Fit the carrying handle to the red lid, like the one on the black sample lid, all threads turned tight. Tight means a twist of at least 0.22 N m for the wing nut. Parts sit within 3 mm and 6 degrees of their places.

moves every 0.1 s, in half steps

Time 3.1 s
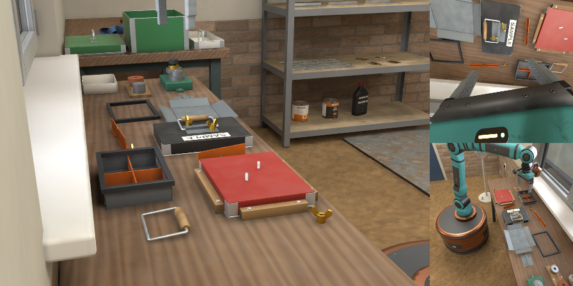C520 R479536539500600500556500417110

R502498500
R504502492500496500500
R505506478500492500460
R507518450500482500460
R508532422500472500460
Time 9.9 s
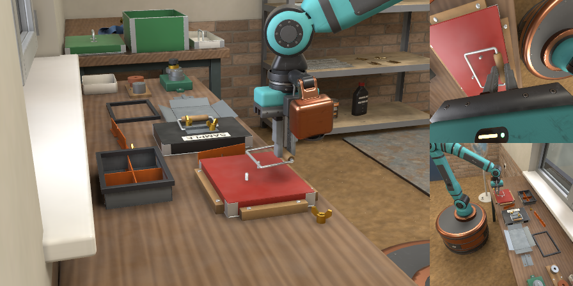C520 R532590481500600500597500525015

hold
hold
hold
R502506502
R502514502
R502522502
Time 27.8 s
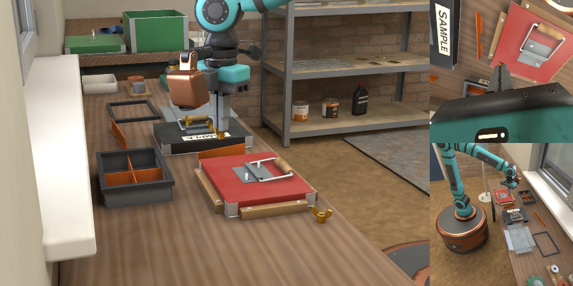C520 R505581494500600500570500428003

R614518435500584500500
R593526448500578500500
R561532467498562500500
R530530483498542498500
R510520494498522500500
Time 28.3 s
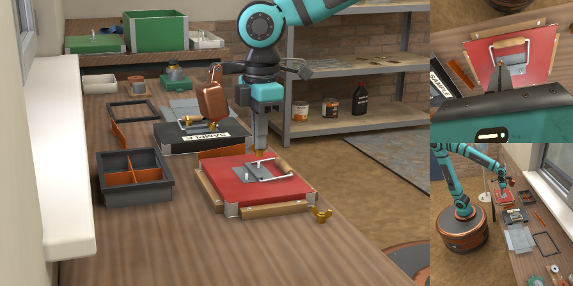C520 R520587485500600500528500404003

R502508500500510500500
hold
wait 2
R502500500
R500502500
R500506500
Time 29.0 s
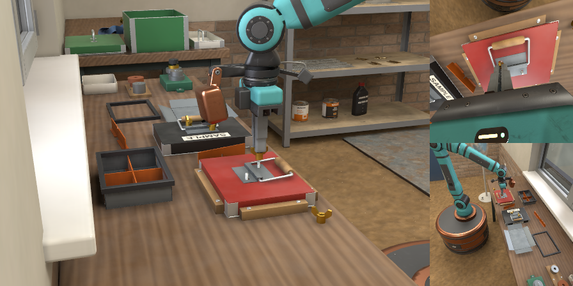C520 R520588485500600500526500403003

R500510500
R502514500
R502514500
R502510500
R502506500500506500500
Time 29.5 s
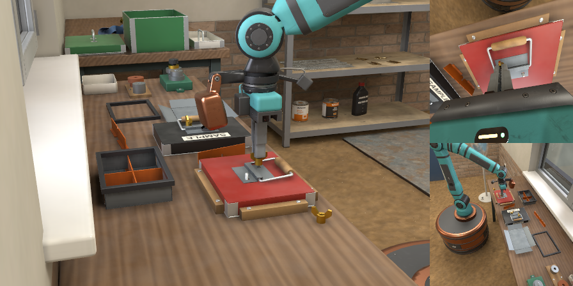C520 R520591485500600500526500403003

R502502500500546500500
R502500500500590500500
R502498500500624500500
R502498500500634500500
R502498500500638500500
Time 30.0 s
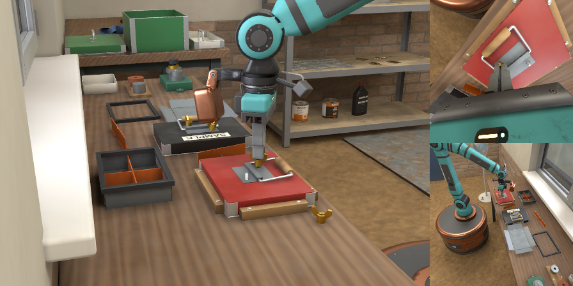C520 R520592485500600500464500407003

R502498500500636500500
R502498500500604500500
R502498498500558500500
hold
hold
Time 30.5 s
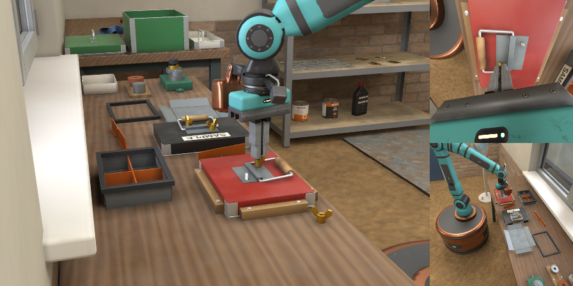C520 R520592485500600500413500450003

R502498500
R502498500500500500533
hold
hold
hold
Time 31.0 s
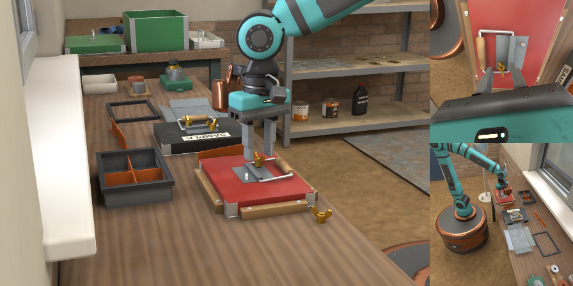C520 R520592485500600500413500450036

hold
R500498512500492500500
R497498526500482500500
R499498542500474500500
R507498550500472500500
R523498543500472500500
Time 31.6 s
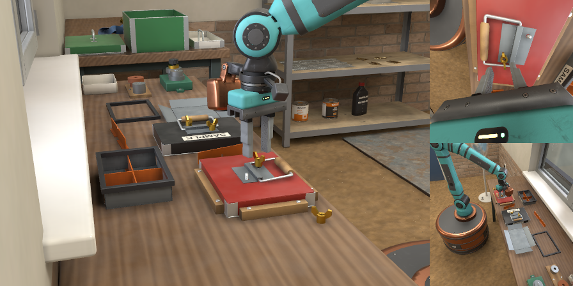C520 R520592491500600500421500439036

R539498529500470500500
R550496503502470500500
R550496483502470500500
R537496463500470500500
R519498452500470500500
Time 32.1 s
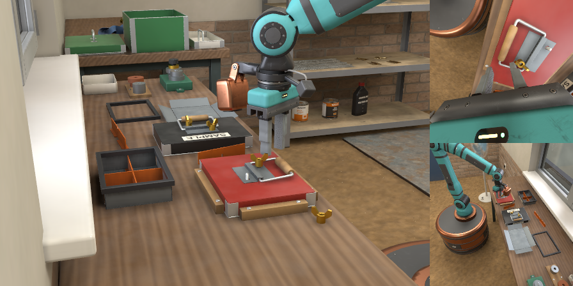C520 R528592491500600500436500423036

R493498454500470500500
R471500463500470500500
R450500485498470500500
R440498505498470500500
R443498529498472500500
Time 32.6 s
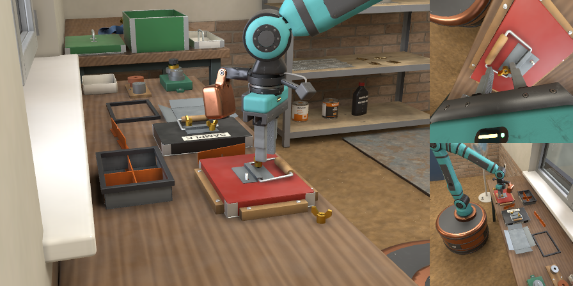C520 R522592485501600500456500410036

R455498545500472502500
R481498550500472502500
R507498548500470502500
R531498535500470500500
R550498519500470500500
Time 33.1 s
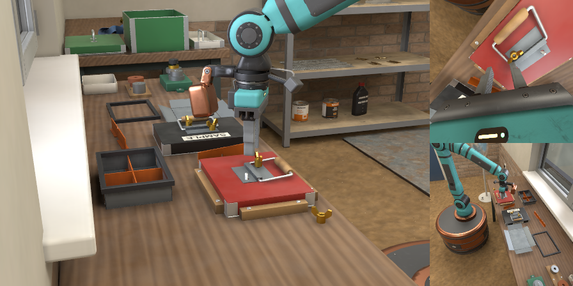C520 R518592494500600499477499403036

R554498495502472500500
R551498477502472500500
R529498463502470500500
R505498454500470500500
R477498455500470500500
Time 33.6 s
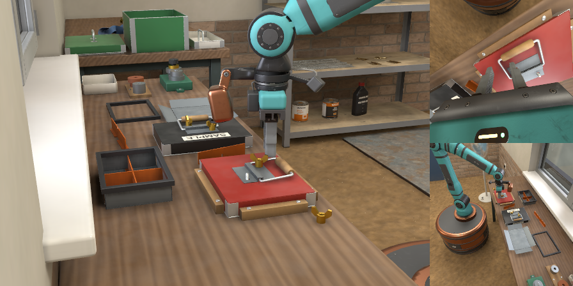C520 R526592490500600501499501400036

R455498465498470500500
R440498483498470500500
R436498502498470500500
R449498523500472500500
R469498539500472500500
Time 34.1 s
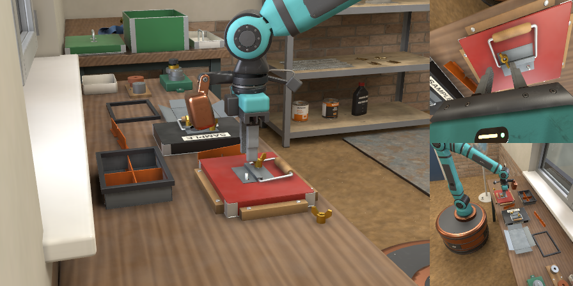C520 R514592487500600500522500402037

R497498546500472500500
R521498545500470502500
R541498531500470502500
R554498513500470500500
R550498491500470500500
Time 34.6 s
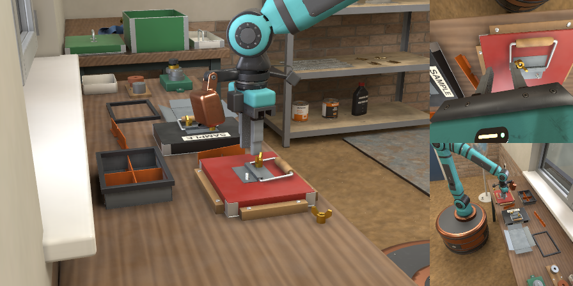C520 R518592495500600500543500409036

R539498471502470500500
R515498454502470500500
R491498444500470500500
R467498449500472500500
R449498461498472500500
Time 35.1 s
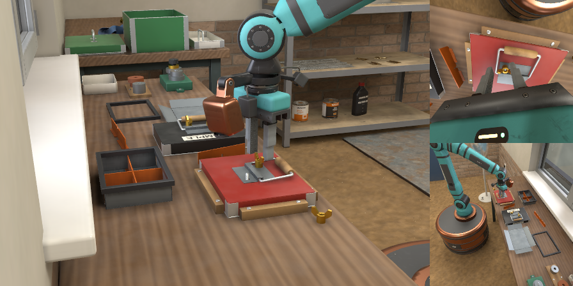C520 R520592486500600500562500421036

R444498483498472500500
R448498505498470500500
R465498527500470500500
R485498544500470500500
R511498550500470500500
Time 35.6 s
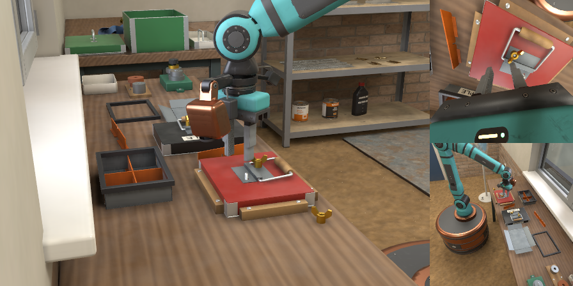C520 R510592487501600500578500437036

R531498547500472502500
R545496527500472502500
R550498503500470500500
R543498477502470500500
R529498455502470500500
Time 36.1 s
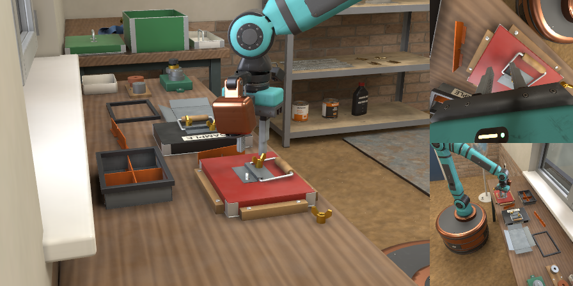C520 R518592492500600500590500456036

R507498442500470500500
R488498436500470500500
R491498462500478500500
R508498496
R522498519
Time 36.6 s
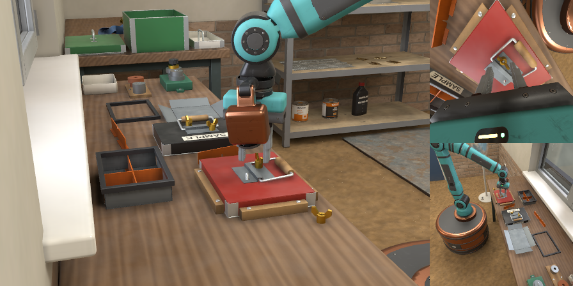C520 R518592483500600501597500474036

R518498516498500500500
hold
hold
hold
R502498500500500500464
